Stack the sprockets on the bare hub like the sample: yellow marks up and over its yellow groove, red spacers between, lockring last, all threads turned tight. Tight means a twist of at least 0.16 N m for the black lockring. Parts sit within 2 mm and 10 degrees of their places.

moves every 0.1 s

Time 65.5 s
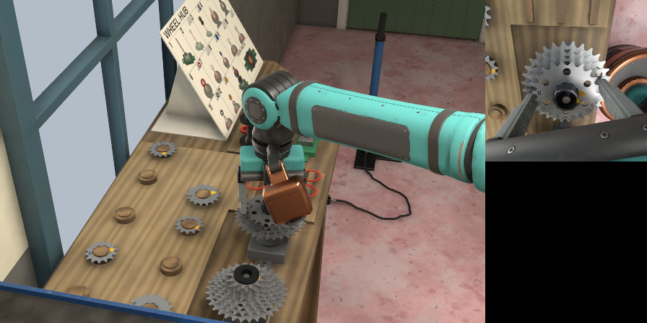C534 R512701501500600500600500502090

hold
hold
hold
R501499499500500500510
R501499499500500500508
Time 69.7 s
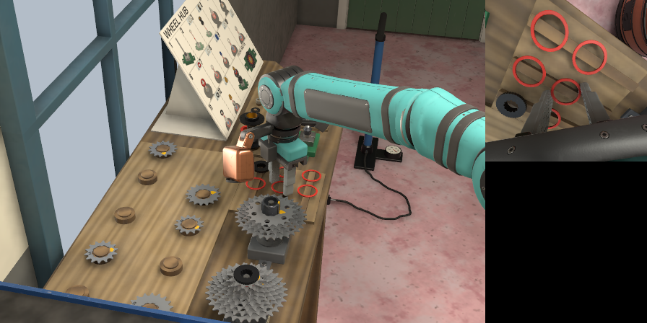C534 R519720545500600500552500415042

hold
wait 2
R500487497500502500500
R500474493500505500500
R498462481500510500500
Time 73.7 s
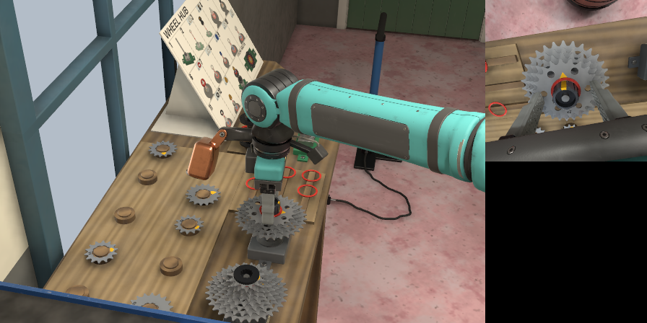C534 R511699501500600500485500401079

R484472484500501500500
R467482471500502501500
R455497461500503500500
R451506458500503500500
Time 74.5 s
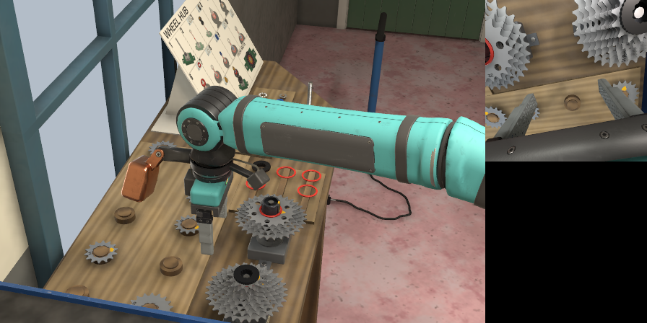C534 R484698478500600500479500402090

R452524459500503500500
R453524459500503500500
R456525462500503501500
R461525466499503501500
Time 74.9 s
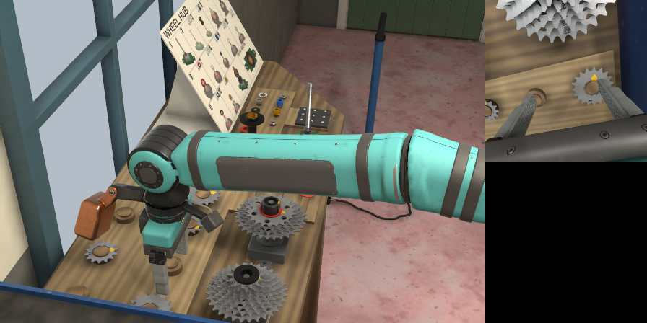C534 R467706464501600501475501403090

R471524475
R481522483
R491514492
R497506496
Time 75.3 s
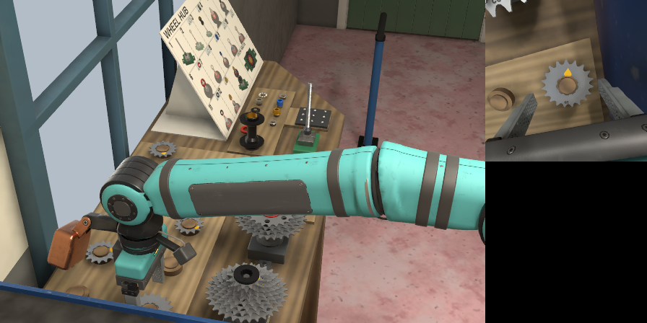C534 R458715457500600500473500404090

hold
hold
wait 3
R502500501
hold
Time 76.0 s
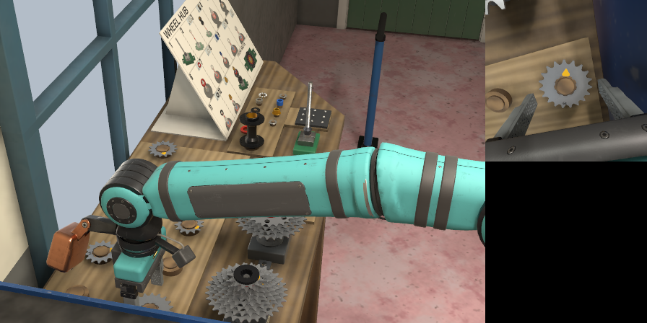C534 R458715457500600500473500404090

hold
hold
R501505499
R502511498
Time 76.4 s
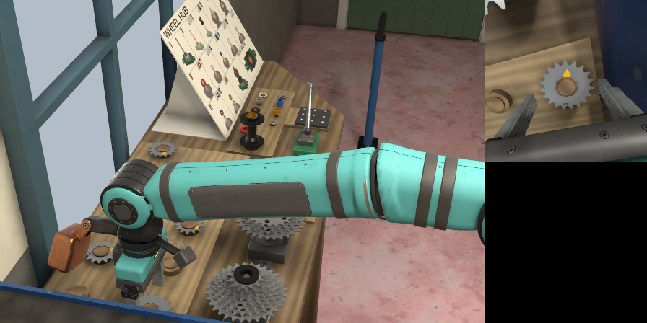C534 R458716457500600500473500404090

R502512498
R501507499
R501502500
hold
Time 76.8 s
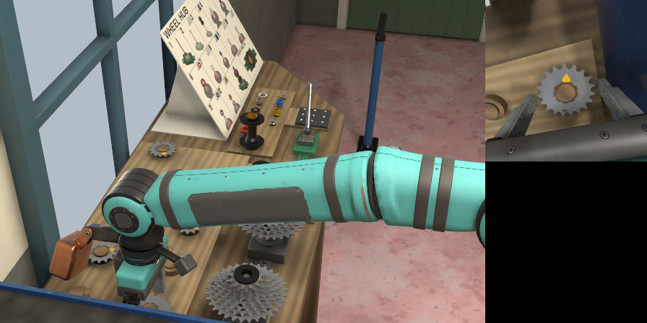C534 R458719456500600500473500404090

hold
R501499500500500500477
hold
hold
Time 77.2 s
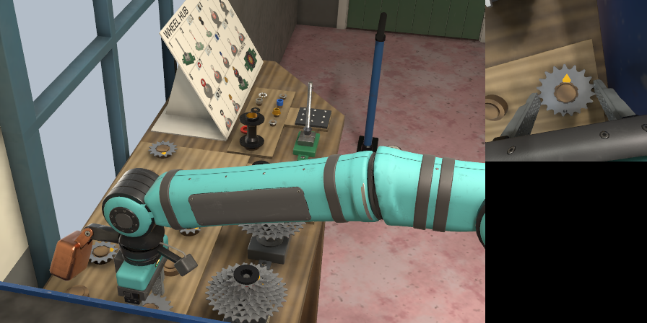C534 R458719456500600500473500404078

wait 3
R500492499
R502485501
R511477508500499500500
R522473517500497500500
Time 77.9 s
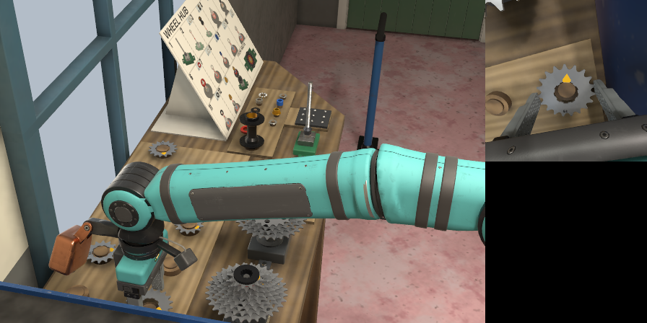C534 R459716457500600500473500404078

R532472526500496500500
R539473532501494500500
R543475535501493500500
R544476536500492500500
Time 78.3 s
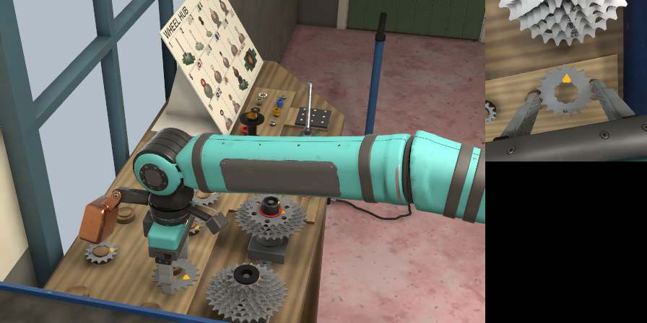C534 R472706468500600500480500402078

R544476536500493500500
R544477537500493500500
R544478537501492499500
R545479537501492499500
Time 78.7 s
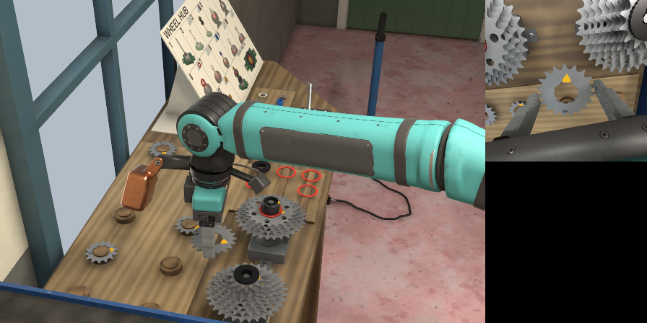C534 R488698481499600499490499401078

R544481537501492499500
R544482536500493500500
R542484534500494500500
R538487530500495499500
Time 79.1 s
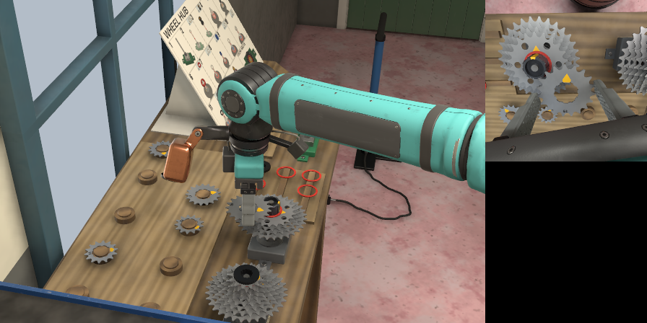C534 R503692494499600499499499400078

R529495524501496499500
R520502517
R511505508
R505502503
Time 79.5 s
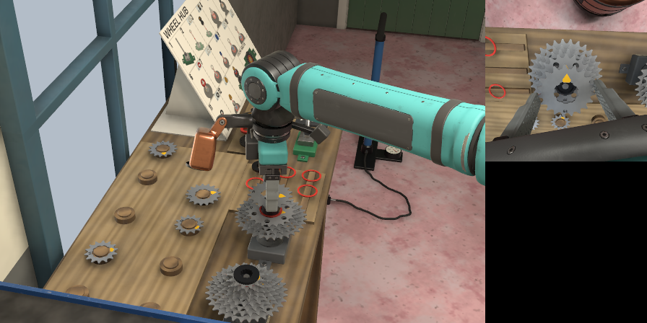C534 R512692502500600500502500400078

hold
hold
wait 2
R500498498
hold
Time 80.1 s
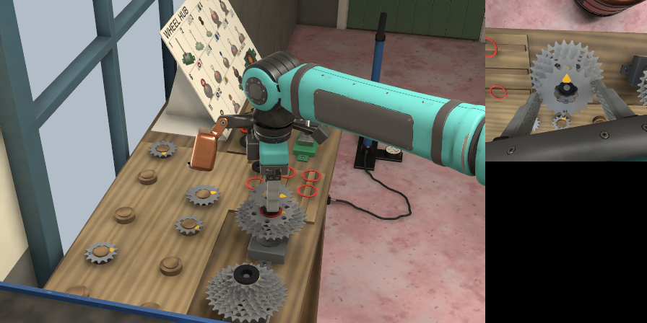C534 R512692502500600500502500400078

hold
hold
R501505499
R501510498500499500500
R501512498
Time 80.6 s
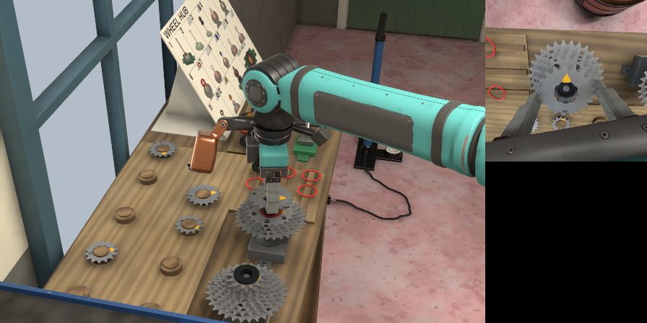C534 R512694501500600500503500400078

R501510499
R501510499
R500513499
R500511499
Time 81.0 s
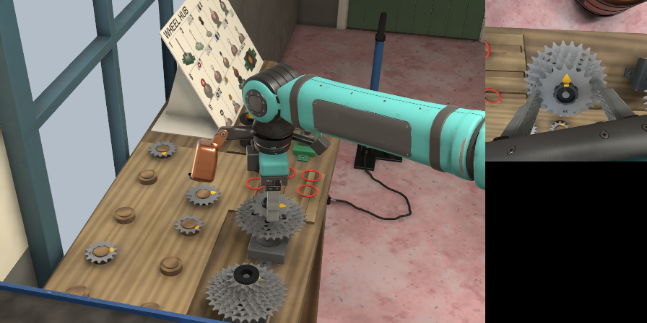C534 R512698501500600500503500400078

R501507499
hold
hold
hold
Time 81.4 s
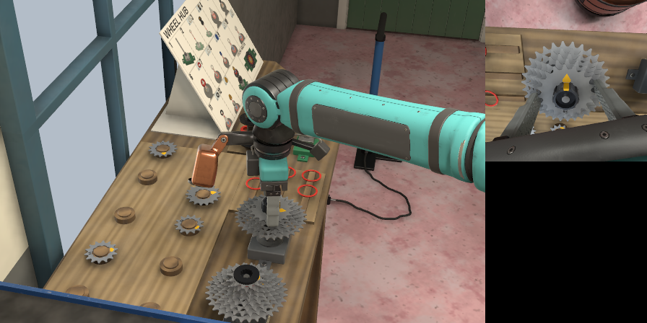C534 R512700501500600500503500400078

R500499499500500500510
R500499499500500500508
hold
hold
R501497499
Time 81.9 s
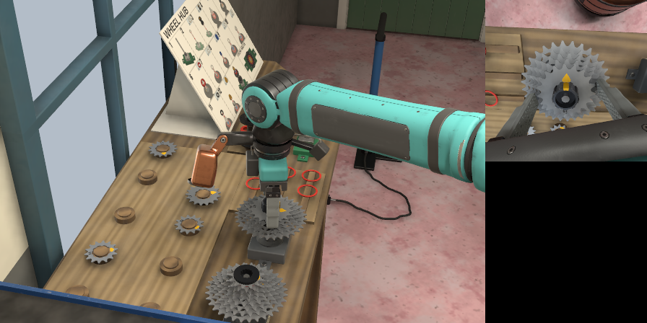C534 R512700501500600500503500400086

R501485499500501500500
R502472501500503500463
R507464510500510500500
R512467520500516500500
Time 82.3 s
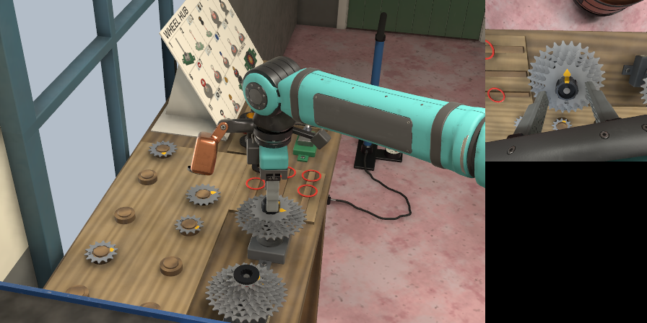C534 R512693502500600500499500400049

R517482530500521500500
R519497534500522500500
R519510534500523500500
R518515531500523500500
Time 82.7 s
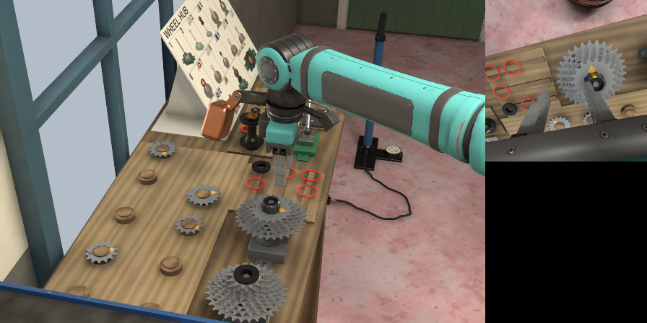C534 R518690514500600499472499404049

R517517529501522500500
R516518528501522500500
R515520527501522500500
R515521526500522500500
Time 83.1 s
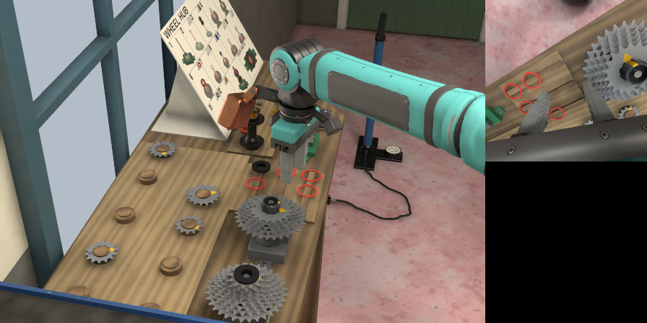C534 R524697525499600499446499416049

R515523527501522499500
R515524527501522499500
R515528528501522500500
R516529526500521500500
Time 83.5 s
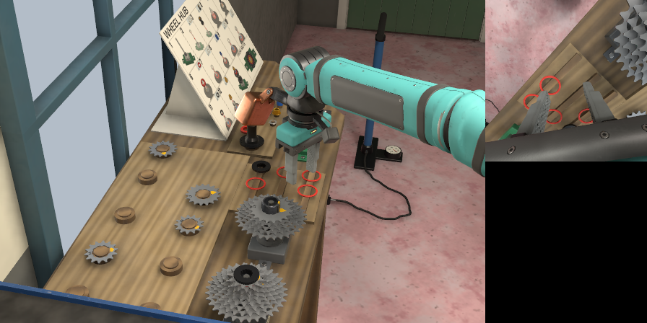C534 R529706535500600500425500434049

R513529521500516500500
R509525514501511500500
R504515506501506500500
R502507502
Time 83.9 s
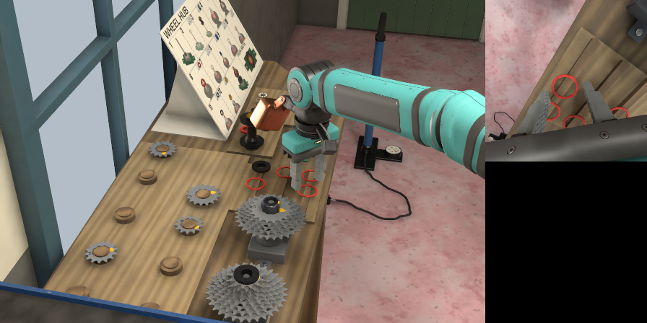C534 R533716541499600500415499448049

hold
hold
hold
R501504498
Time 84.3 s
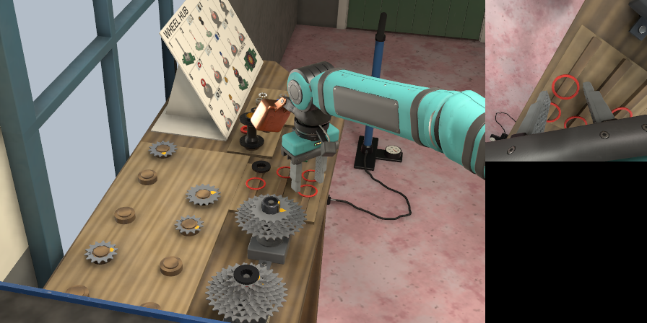C534 R533716542500600500415500448049

R501509498
R501510499
R500507500
hold
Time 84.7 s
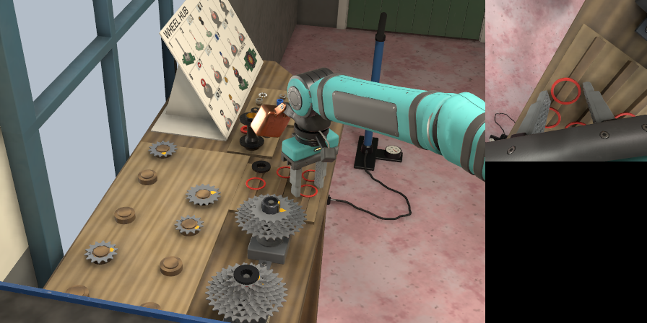C534 R533720542500600500415500448049

hold
hold
R501498498500500500481
hold
hold
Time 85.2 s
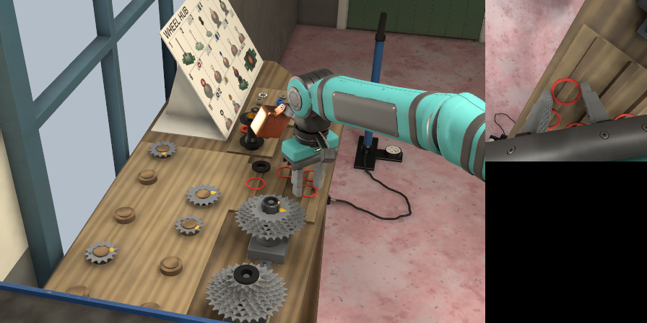C534 R533720541500600500415500448042

hold
R500499499
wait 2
R499485496500498500500
R497471491500497500500
R490458479501494500500
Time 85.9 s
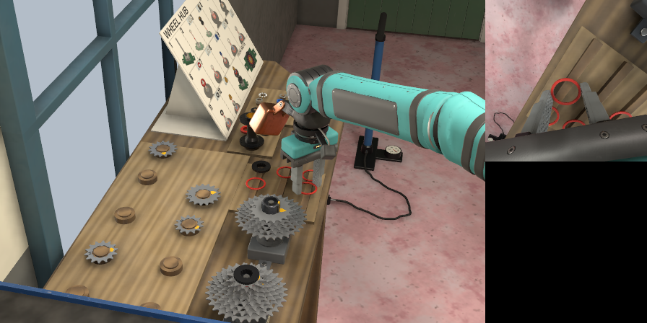C534 R532716541500600500416500446042

R484455467500491500500
R478457456500488500500
R475461451500487500500
R473466448500487501500
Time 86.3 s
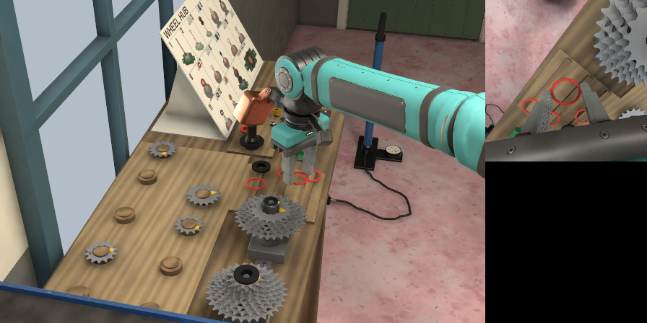C534 R525701527500600501423501436042

R473469446499487501500
R474473447499488501500
R475479451499489500500
R480490461500492500500
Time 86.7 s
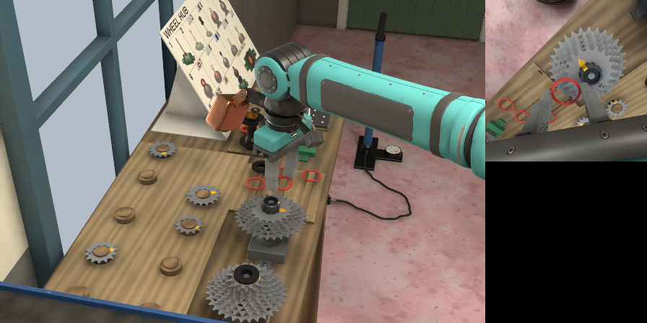C534 R516691509500600500434500425042

R486500472500495500500
R493505485
R498503493
hold
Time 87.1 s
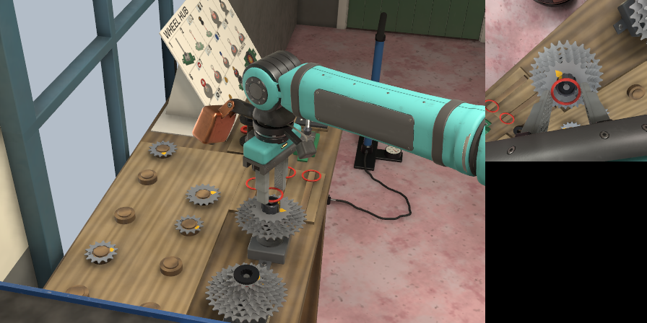C534 R512692501500600500438500422042

hold
hold
R500504500499500501500
R500509500
R500511499
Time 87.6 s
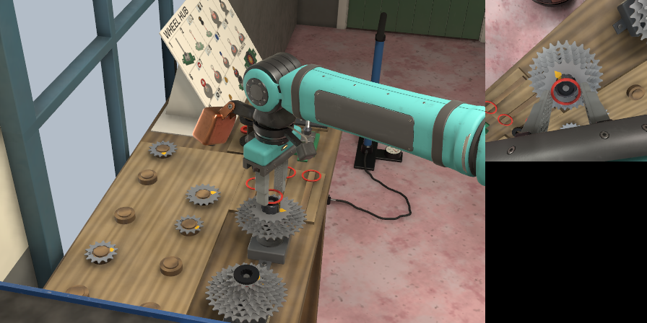C534 R512693502499600499438499422042

R500510499
R501510499
R501511499
R501510499
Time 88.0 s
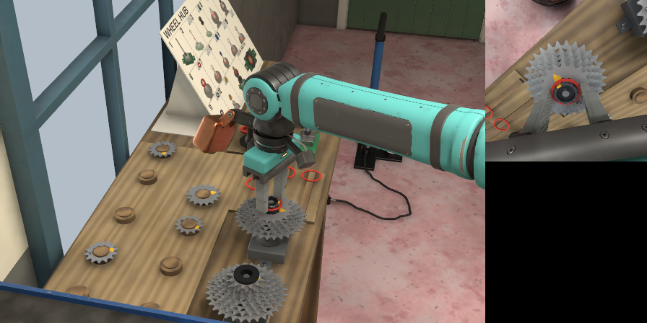C534 R512697501499600499438499422042

R501506499
hold
R500500499
hold
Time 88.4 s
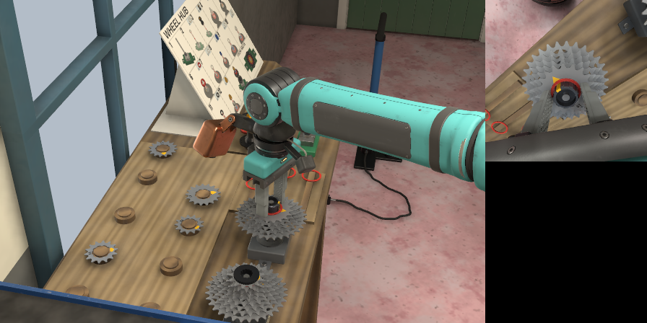C534 R512699501499600499438499422042

hold
R501499499500500500510
R501499499500500500508
hold
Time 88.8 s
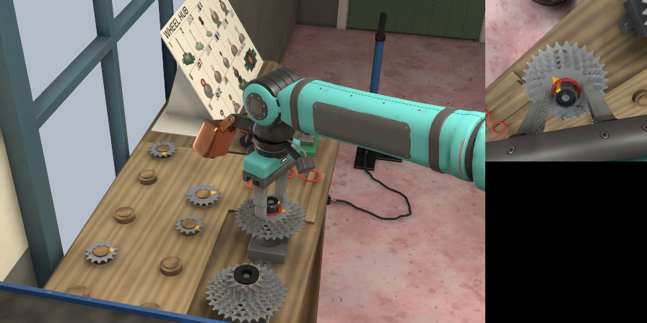C534 R512699501499600499438499422050

hold
R500493500500500500532
R499482501
R491480509500499500500
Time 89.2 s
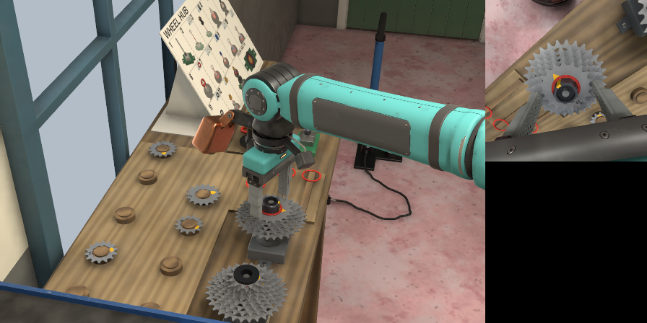C534 R511696502499600499438499422082

R479490522500497500500
R468505534500496500500
R463514540500495500500
R463517540501495500500
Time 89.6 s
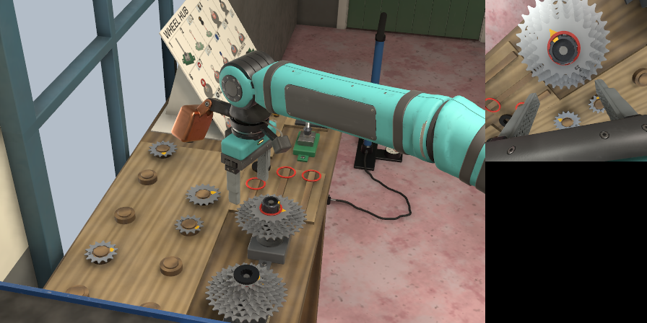C534 R502697512500600499441499419082

R464518539501495500500
R464520538501495500500
R464522538500495500500
R466522536500495500500
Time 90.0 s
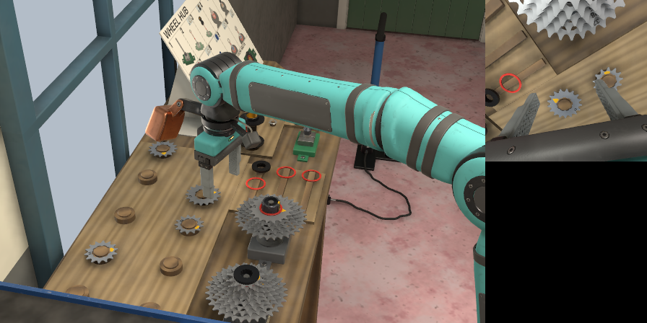C534 R487705528500600499447500415082

R470522532500496501500
R477521525501497501500
R485520516501498501500
R491516509
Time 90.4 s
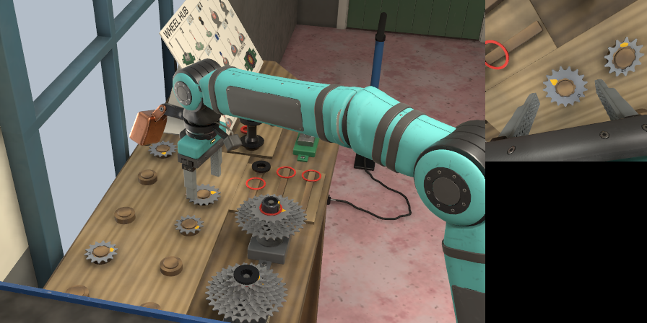C534 R478714537500600500450499413082

R496509503
hold
hold
hold
hold
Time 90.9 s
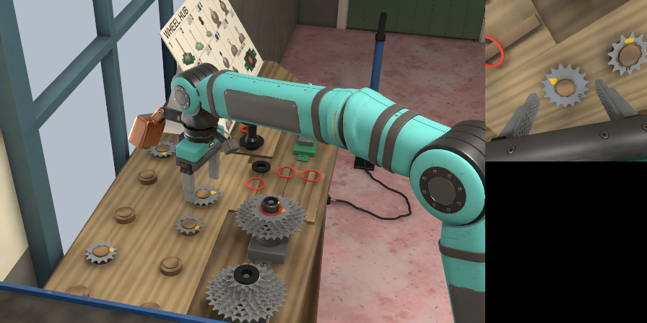C534 R478715538499600500450500413082

R501505499
R501510499
R501512499
R501507499
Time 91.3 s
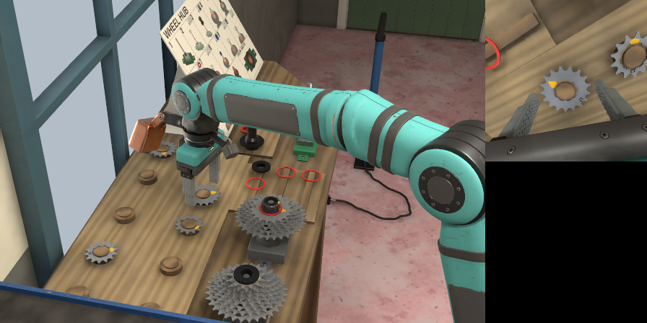C534 R478719538499600500450500413082

hold
hold
hold
R500499499500499500478
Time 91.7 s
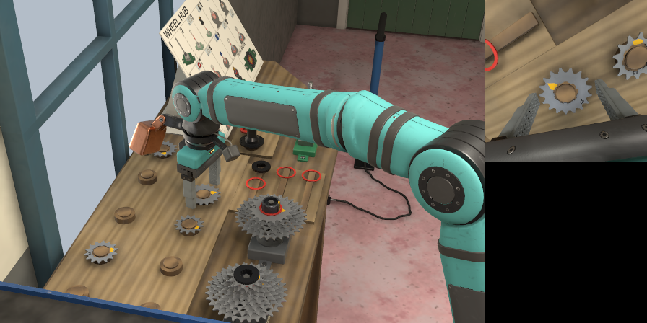C534 R478719538499600500450500413082

hold
hold
hold
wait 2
R501492499
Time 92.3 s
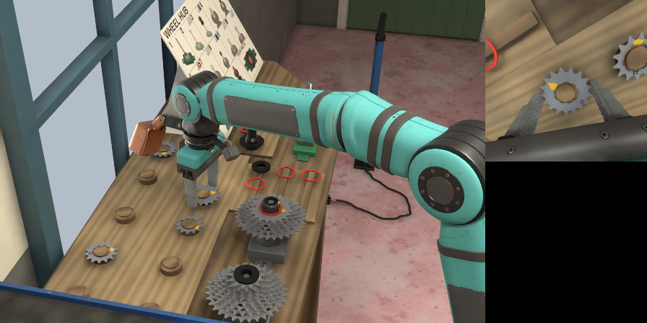C534 R478719538500600500451500413070

R502483498500501500500
R508470492500504500500
R515461483500508500500
R525458472500512500500
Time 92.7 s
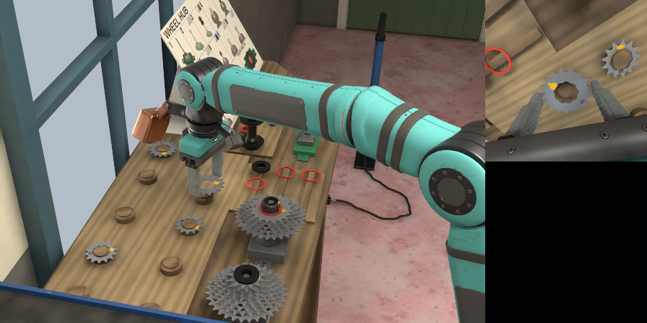C534 R481709534499600500446499416070

R532460464500515500500
R538465459500517500500
R540468457500518500500
R541472456500518500500
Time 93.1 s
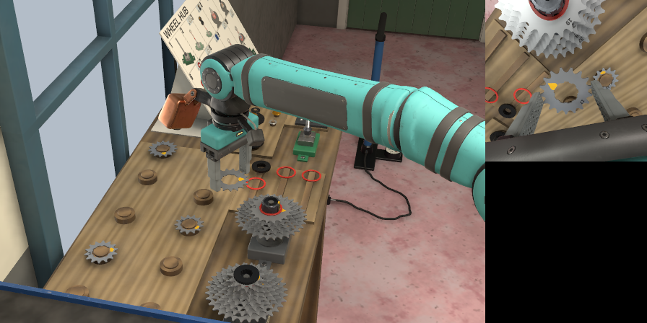C534 R494697520499600500429499430070

R540475456500518500500
R539480458500516500500
R536485461500513499500
R529494469500509499500
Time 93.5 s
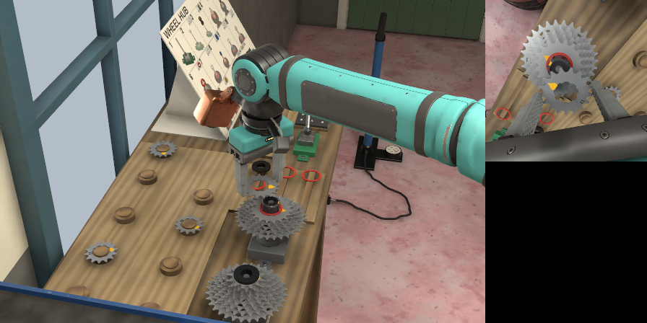C534 R508691506499600500417499444070

R520502477500506500500
R510505488499503500500
hold
R501499499
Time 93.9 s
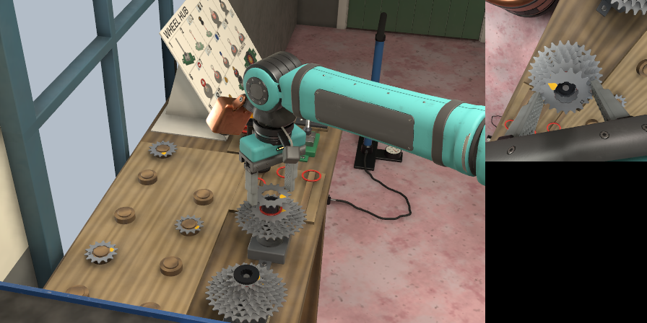C534 R512692502499600499415499448070

R501498499
hold
hold
hold
R500504499501500500500
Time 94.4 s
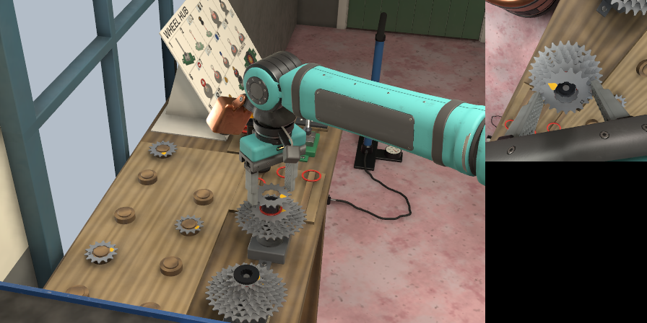C534 R512692501499600499415499448070

R500510499
R501512499
R501510499
R501508500
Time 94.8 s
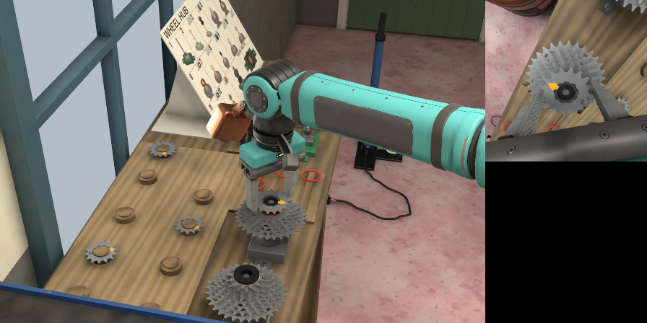C534 R512696501500600500415500448070

R500508499
R500508499
R501505499
R501504499
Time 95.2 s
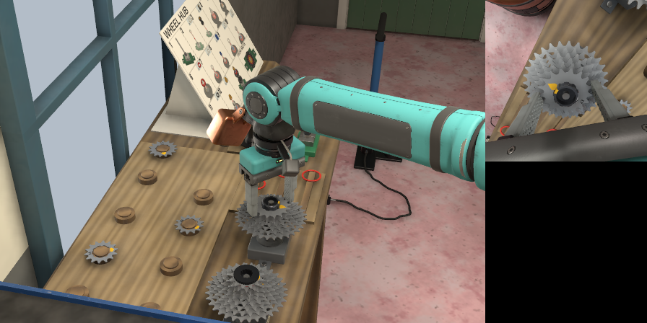C534 R512699502500600500415500448071

hold
hold
hold
R500500499500500500510
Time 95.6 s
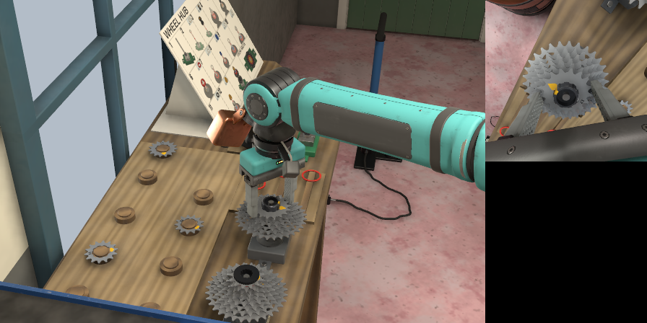C534 R512699502499600500415500448070

R500500499500500500508
hold
R501498499
R501492500
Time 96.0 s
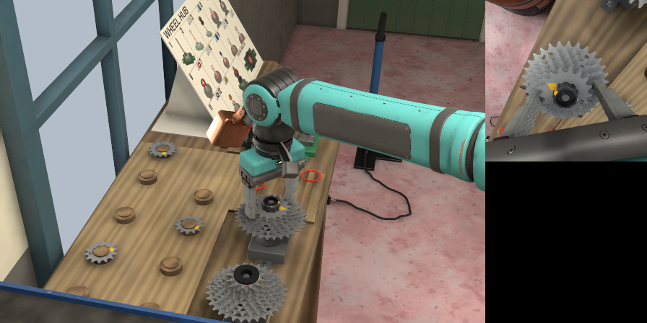C534 R512699502499600500415500448078

R501480500
R499476510500500500471
R497480527
R495495544
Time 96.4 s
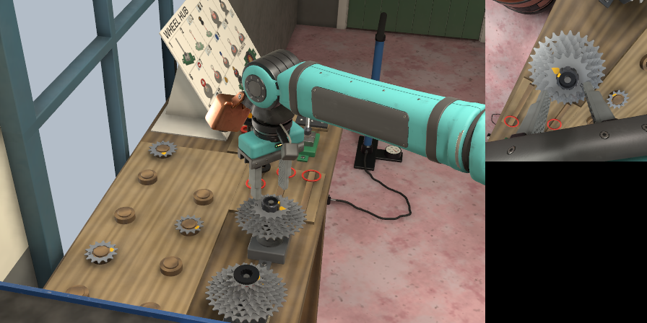C534 R511692507499600500415500448049

R494508553
R494517553
R494522553
R494526551
